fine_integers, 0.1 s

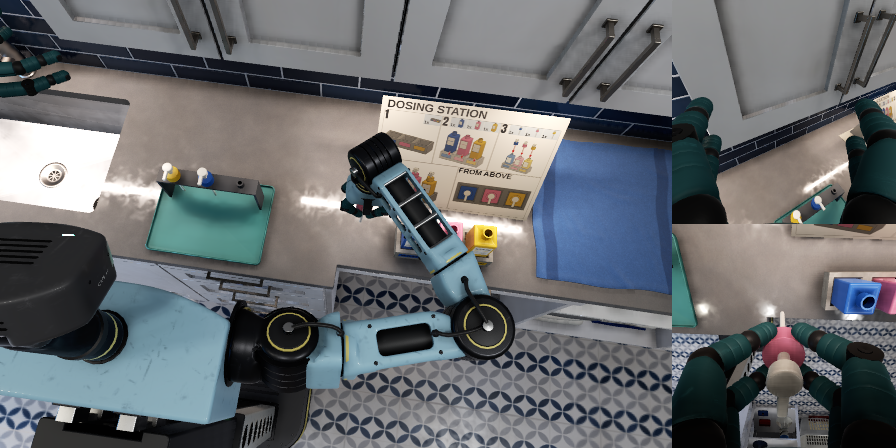R 391 -323 275, 2 1 -100, 3 -100 -1, 10, tips 19 -13 129, 19 14 129, -19 11 129, -19 -11 129. L 452 216 601, 84 -49 -24, -50 -86 0, 112, tips 19 66 131, 19 -66 131, -19 -66 131, -19 66 131. Base. Camera 29 -307 1201, 32 4 -95, 13 -99 0
39076,-32271,27519,-31288,-454,-279,1034,1942,-1285,12897,1857,1369,12939,-1857,1065,12899,-1857,-1069,12870,45205,21555,60126,21649,-5816,17010,11170,1856,6612,13103,1857,-6615,13100,-1857,-6615,13100,-1857,6615,13100,0,0,0

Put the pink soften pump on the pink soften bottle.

39575,-40239,28400,-31379,-559,-168,0,1877,-221,12438,1957,-628,11945,-1857,-634,12045,-1857,609,12049,45226,21586,60115,21664,-5807,17018,11170,1856,6612,13103,1857,-6616,13100,-1857,-6616,13100,-1857,6615,13100,2,-3,-1
